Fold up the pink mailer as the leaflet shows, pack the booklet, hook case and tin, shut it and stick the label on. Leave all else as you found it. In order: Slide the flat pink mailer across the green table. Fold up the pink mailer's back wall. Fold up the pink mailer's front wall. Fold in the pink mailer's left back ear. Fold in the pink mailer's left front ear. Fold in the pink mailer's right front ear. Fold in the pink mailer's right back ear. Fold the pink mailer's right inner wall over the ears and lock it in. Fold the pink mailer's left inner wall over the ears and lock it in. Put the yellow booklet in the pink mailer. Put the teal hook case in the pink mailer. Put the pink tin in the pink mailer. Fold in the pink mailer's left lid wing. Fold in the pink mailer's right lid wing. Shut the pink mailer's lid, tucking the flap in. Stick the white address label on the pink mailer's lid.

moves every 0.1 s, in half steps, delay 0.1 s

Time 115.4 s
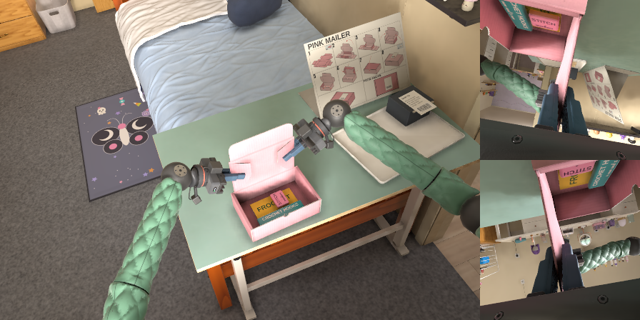C549 R509744464419542459545500411008e645750404 L477744450584543534462500593018e413720306

L460500470500498500540e487494477
L453500474500500500523e491498484
L449500482e497500492
L448496492e500498500
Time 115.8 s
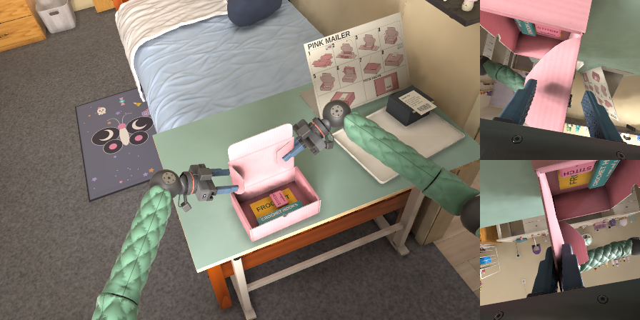C549 R509744464419542460545500410008e645750404 L468744444583543535461500592069e409718299

R503500498 L449470511e505486521
L450444527499500503490e507470539
L465434534494500516500e506446552
L485440532489500530500e506426561
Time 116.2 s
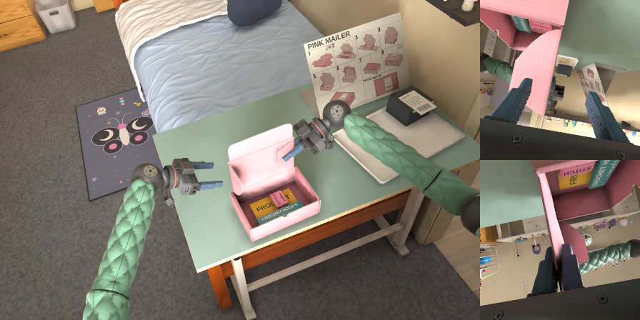C549 R509744464419542460545500410008e645750403 L456736448583545535461500592070e408715300

L503448529482500541500
L510450529480500548500
L515452529481500550500
L516452527480500552500
